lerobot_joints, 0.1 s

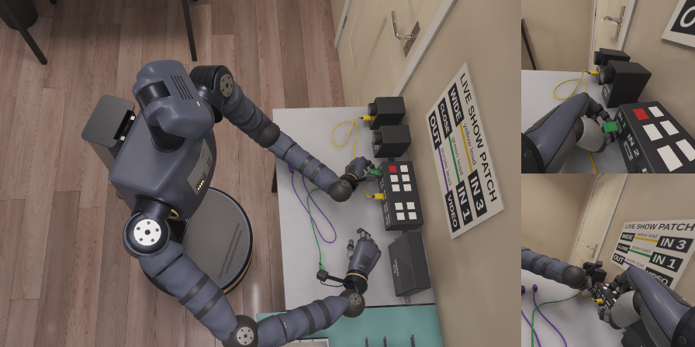R joints 74 29 -90 65 -18 49 104, 589 8 993, -17 63 -76, 28 77 57, 13, tips 15 27 124, 15 67 125, 7 44 74, -10 40 66, -22 39 60. L joints 26 10 -28 77 -37 -94 148, 619 306 839, 69 27 -67, 37 -93 0, 6, tips 13 -32 124, 16 -60 126, 6 -45 64, -10 -43 57, -22 -41 52. Torso joints 735. Base. Camera 388 -413 2322, -9 37 -93, 95 31 3
{"right_j1.pos": 73.8, "right_j2.pos": 28.5, "right_j3.pos": -90.5, "right_j4.pos": 65.2, "right_j5.pos": -18.3, "right_j6.pos": 48.6, "right_j7.pos": 104.0, "right_grip.pos": 14, "right_thumb_x.pos": 15.3, "right_thumb_y.pos": 26.8, "right_thumb_z.pos": 123.8, "right_index_x.pos": 15.1, "right_index_y.pos": 66.7, "right_index_z.pos": 125.2, "right_middle_x.pos": 6.7, "right_middle_y.pos": 43.8, "right_middle_z.pos": 74.1, "right_ring_x.pos": -10.1, "right_ring_y.pos": 39.9, "right_ring_z.pos": 66.0, "right_little_x.pos": -21.5, "right_little_y.pos": 38.6, "right_little_z.pos": 59.6, "left_j1.pos": 25.8, "left_j2.pos": 10.2, "left_j3.pos": -28.2, "left_j4.pos": 76.5, "left_j5.pos": -37.3, "left_j6.pos": -94.0, "left_j7.pos": 147.7, "left_grip.pos": 6, "left_thumb_x.pos": 12.5, "left_thumb_y.pos": -32.0, "left_thumb_z.pos": 124.0, "left_index_x.pos": 16.0, "left_index_y.pos": -60.3, "left_index_z.pos": 126.2, "left_middle_x.pos": 6.3, "left_middle_y.pos": -44.9, "left_middle_z.pos": 63.6, "left_ring_x.pos": -10.5, "left_ring_y.pos": -42.5, "left_ring_z.pos": 56.6, "left_little_x.pos": -22.0, "left_little_y.pos": -41.2, "left_little_z.pos": 51.6, "t1.pos": 734.8, "forward.pos": 0.0, "left.pos": 0.0, "turn_left.pos": 0.0}

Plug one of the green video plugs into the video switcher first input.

{"right_j1.pos": 73.9, "right_j2.pos": 28.5, "right_j3.pos": -90.5, "right_j4.pos": 65.3, "right_j5.pos": -18.3, "right_j6.pos": 48.6, "right_j7.pos": 104.0, "right_grip.pos": 13, "right_thumb_x.pos": 15.4, "right_thumb_y.pos": 27.7, "right_thumb_z.pos": 123.8, "right_index_x.pos": 15.0, "right_index_y.pos": 65.5, "right_index_z.pos": 125.1, "right_middle_x.pos": 6.2, "right_middle_y.pos": 43.5, "right_middle_z.pos": 73.8, "right_ring_x.pos": -10.1, "right_ring_y.pos": 40.0, "right_ring_z.pos": 65.6, "right_little_x.pos": -21.3, "right_little_y.pos": 38.6, "right_little_z.pos": 59.7, "left_j1.pos": 25.8, "left_j2.pos": 10.3, "left_j3.pos": -28.2, "left_j4.pos": 76.8, "left_j5.pos": -37.4, "left_j6.pos": -94.1, "left_j7.pos": 147.6, "left_grip.pos": 10, "left_thumb_x.pos": 15.5, "left_thumb_y.pos": -26.0, "left_thumb_z.pos": 124.0, "left_index_x.pos": 15.0, "left_index_y.pos": -67.3, "left_index_z.pos": 125.2, "left_middle_x.pos": 6.3, "left_middle_y.pos": -43.9, "left_middle_z.pos": 69.6, "left_ring_x.pos": -9.5, "left_ring_y.pos": -40.5, "left_ring_z.pos": 65.6, "left_little_x.pos": -21.0, "left_little_y.pos": -39.2, "left_little_z.pos": 56.6, "t1.pos": 734.8, "forward.pos": 0.1, "left.pos": 0.0, "turn_left.pos": 0.0}
